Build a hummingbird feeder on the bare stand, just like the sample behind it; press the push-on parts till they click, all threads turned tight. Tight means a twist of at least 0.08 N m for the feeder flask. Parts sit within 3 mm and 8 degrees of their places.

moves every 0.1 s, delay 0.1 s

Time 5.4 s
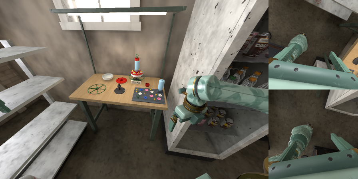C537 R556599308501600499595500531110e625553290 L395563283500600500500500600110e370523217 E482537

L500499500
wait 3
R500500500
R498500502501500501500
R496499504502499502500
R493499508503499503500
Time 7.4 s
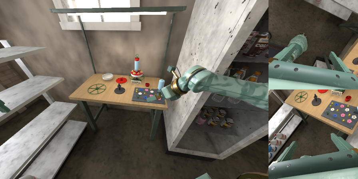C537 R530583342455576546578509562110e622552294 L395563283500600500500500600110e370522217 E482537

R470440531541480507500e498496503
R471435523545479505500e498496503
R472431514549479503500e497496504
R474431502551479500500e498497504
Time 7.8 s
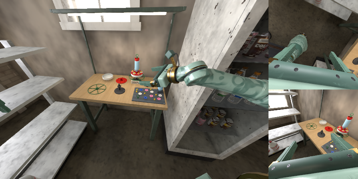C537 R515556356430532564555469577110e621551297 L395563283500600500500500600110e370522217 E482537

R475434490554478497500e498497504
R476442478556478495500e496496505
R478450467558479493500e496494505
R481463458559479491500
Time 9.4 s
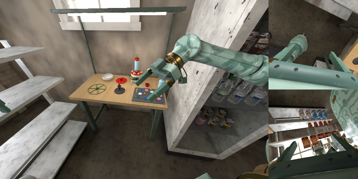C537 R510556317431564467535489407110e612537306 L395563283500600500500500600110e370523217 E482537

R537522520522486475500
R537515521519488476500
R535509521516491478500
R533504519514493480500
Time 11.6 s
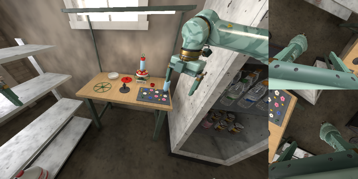C537 R554563331500600500552500415110e614523296 L401563293500600500509500600110e369522230 E488537

hold
hold
hold
hold
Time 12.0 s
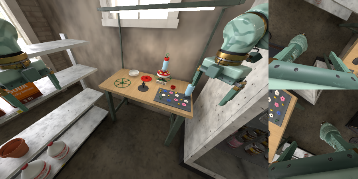C538 R573563319500600500534500406110e625523272 L415563312500600500529500596110e372522256 E499538

hold
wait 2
R500502499 L500502500
R500508500e501510502 L500508500e499514503
R500516500e501520504 L500516500e498526505
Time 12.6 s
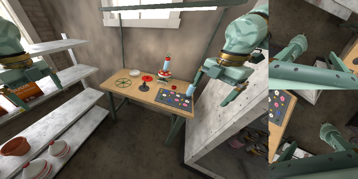C538 R574563318500600500533500406110e626523271 L416563313500600500530500595110e372522257 E500538

R500523501e502526504 L500524500e497533505
R500527501e502527504 L500527501e497532505
R500525500e502525504 L500525500e498528504
R500521499e501523504 L500520499e498525504
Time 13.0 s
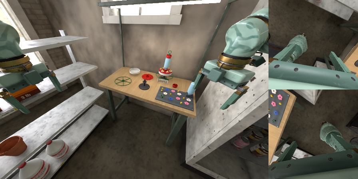C538 R574565316500600500533500406110e627524270 L416565311500600500530500595110e371526257 E500538

R500517499e501520503 L500517499e499522503
R500519500499500500500e501522504 L500520499e499525504
R500520500e501524504 L500521500e498527505
R500520499500500500500e502524504 L500520500e499527505
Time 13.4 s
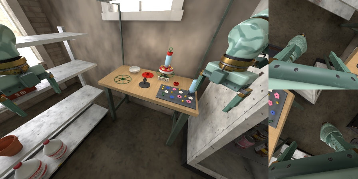C538 R574565314500600499533499406110e627525269 L416565308500600500530500595110e370527256 E500538

R500516498e502522503 L500515499e499524504
R500509498e501517503 L500509498e499519504
L500502498e500510503
R500499499
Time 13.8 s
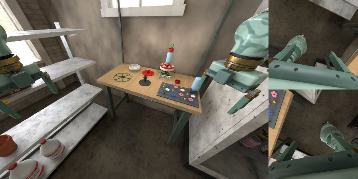C538 R574562310500600500533500406110e628526267 L416562305500600500530500595110e370530254 E500538

hold
hold
hold
hold
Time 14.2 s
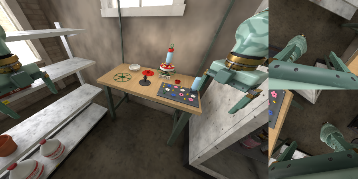C538 R574562310500600500533500406110e628527267 L416562305500600500530500595110e370531255 E500538

B501501499
B503501498
B504502497
B506503496
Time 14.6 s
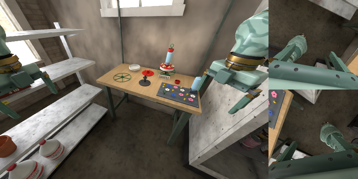C538 R574562310500600500533500406110e628527267 L416562305500600500530500595110e370531254 E500538

B507504495
B509505494
B510506493
B512506493
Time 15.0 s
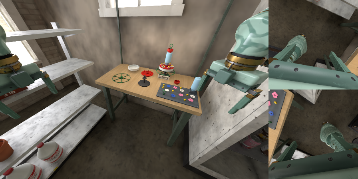C538 R574562310500600500533500406110e628527267 L416562305500600500530500595110e370531254 E500538

B513507492
B515508490
B516508489
B517509489
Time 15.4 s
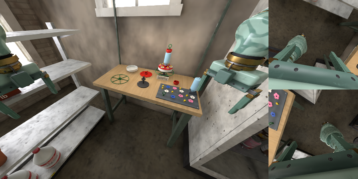C538 R574562310500600500533500406110e628527267 L416562305500600500530500595110e370531253 E500538

R500500500 B518510488
B520510486
B522511486
B523512485
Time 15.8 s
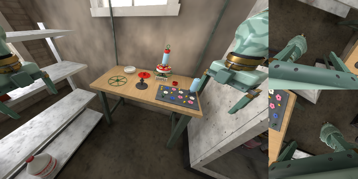C538 R574562310500600500533500406110e628527267 L416562305500600500530500595110e370531253 E500538

B523512484
B524512484
B525513484
B526514483
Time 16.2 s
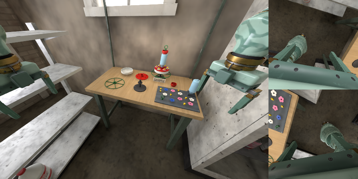C538 R574562310500600500533500406110e628527267 L416562305500600500530500595110e370531253 E500538

B527514482
B528514481
B529515481
B530515481
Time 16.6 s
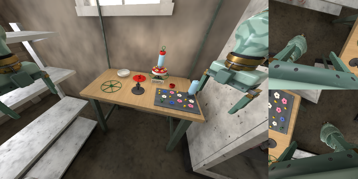C538 R574562310500600500533500406110e628527267 L416562305500600500530500595110e370530252 E500538

B530515480
B530516479
B531516479
B532516479
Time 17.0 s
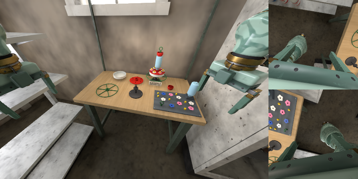C538 R574562310500600500533500406110e628527267 L416562305500600500530500595110e370531252 E500538

B532516479
B532517479
B532517479
B532516479
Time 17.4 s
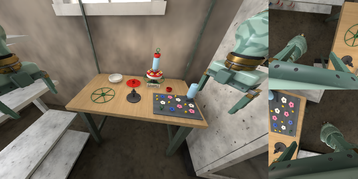C538 R574562310500600500533500406110e628527267 L416562305500600500530500595110e370531252 E500538

B532516479
B532517479
B532517479
B532516479
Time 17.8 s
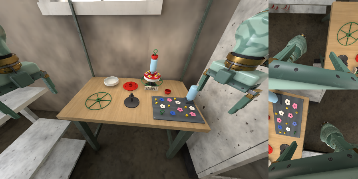C538 R574562310500600500533500406110e628527267 L416562305500600500530500595110e370531252 E500538

B532516479
B532516479
B531516479
B530515480
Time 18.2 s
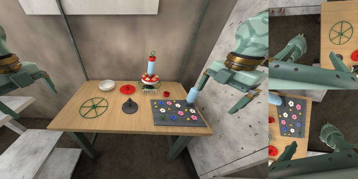C538 R574562310500600500533500406110e628527267 L416562305500600500530500595110e370531252 E500538

B529515480
B529515481
B529515481
B528514482
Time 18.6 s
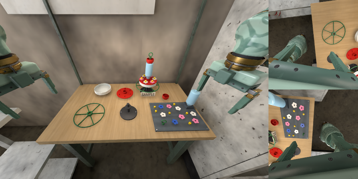C538 R574562310500600500533500406110e628527267 L416562305500600500530500595110e369531255 E500538

B527514482
B525513483
B524513483
B524513484
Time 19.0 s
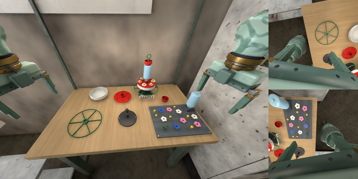C538 R574562310500600500533500406110e628527267 L416562305500600500530500595110e370530253 E500538

B523512485
B522511486
B521510487
B519510487
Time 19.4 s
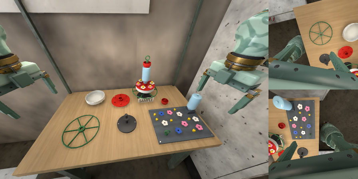C538 R574562310500600500533500406110e628527267 L416562305500600500530500595110e370531253 E500538

B518510488
B516509489
B515508490
B514507491
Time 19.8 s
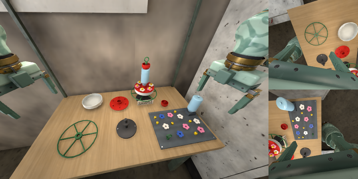C538 R574562310500600500533500406110e628527267 L416562305500600500530500595110e370530253 E500538

B513506492
B511506492
B509505493
B508504495
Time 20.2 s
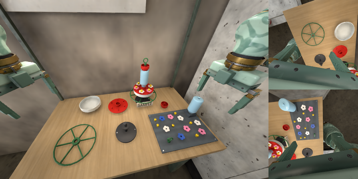C538 R574562310500600500533500406110e628527267 L416562305500600500530500595110e370530254 E500538

B507504496
B505503497
B503502498
hold
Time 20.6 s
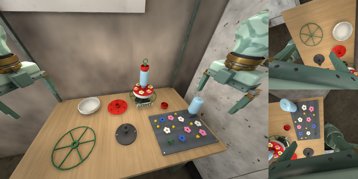C538 R574562310500600500533500406110e628527267 L416562305500600500530500595110e370530254 E500538

hold
hold
hold
L501514499500503500500
L501529497500506500460
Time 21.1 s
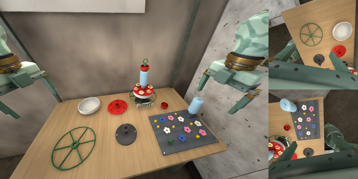C538 R574562310500600500533500406110e628527267 L416562305500600500530500595110e370531255 E500538

L502542496500508500460
L502549496500510500460
L503554496500511500481
L503555495501511500500
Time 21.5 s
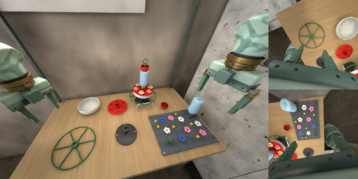C538 R574562310500600500533500406110e628527267 L417579303500600499541501591061e368537253 E500538

L503556495501512500500
L502556495500512500500
L502555495500511500500
L503555496501511499500
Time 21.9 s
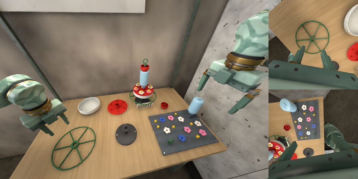C538 R574562310500600500533500406110e628527267 L418600302500600500554501584052e367544251 E500538

L502551496501511499500
L501546496500510500500
L501538498501507500500e504508508
L501529499501504500500
